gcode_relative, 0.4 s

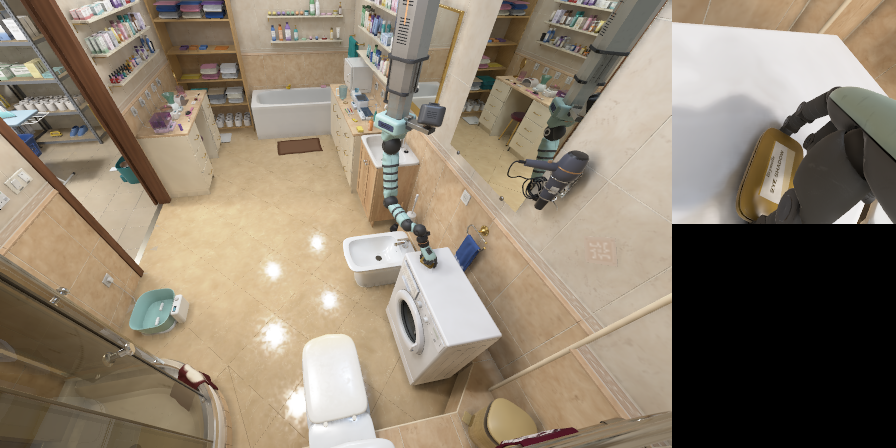R 533 -156 23, 1 -1 -100, 100 -8 1, 55, tips 16 -2 124, 25 92 126, 5 45 63, -12 43 56, -28 41 51. Base. Camera 842 -1228 1356, -51 47 -72, 67 75 2

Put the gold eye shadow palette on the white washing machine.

G91 G1 X0.1 Y0.2 Z3.0 A0.0 B0.0 C0.0 S52.9
M100 (thumb) -2.1 -18.8 -0.6
M100 (index) 1.9 15.6 -1.1
